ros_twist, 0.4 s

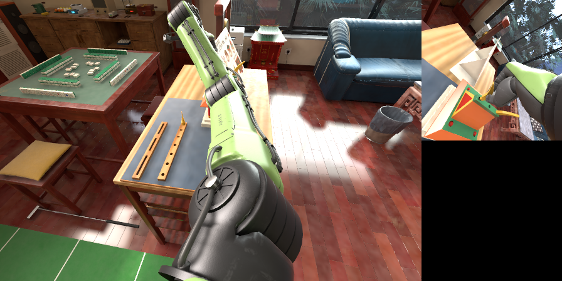R 324 -779 282, -35 -13 -93, 12 -99 9, 0, tips 15 36 124, 17 54 126, 6 43 68, -10 41 61. Base. Head -70 46. Camera 64 -76 599, 24 -65 -72, -94 -34 -1

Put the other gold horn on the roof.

twist: {linear: {x: 0.000, y: -0.001, z: -0.019}, angular: {x: -0.02, y: 0.02, z: 0.00}}
gripper: {position: 0.000}
thumb: {thumb_x: 0.000, thumb_y: 0.000, thumb_z: 0.000}
index: {index_x: 0.000, index_y: 0.000, index_z: 0.000}
middle: {middle_x: 0.000, middle_y: 0.000, middle_z: 0.000}
ring: {ring_x: 0.000, ring_y: 0.000, ring_z: 0.000}
cmd_vel: {linear: {x: 0.000, y: 0.000}, angular: {z: 0.000}}
head: {pan: 0.00, tilt: 0.00}
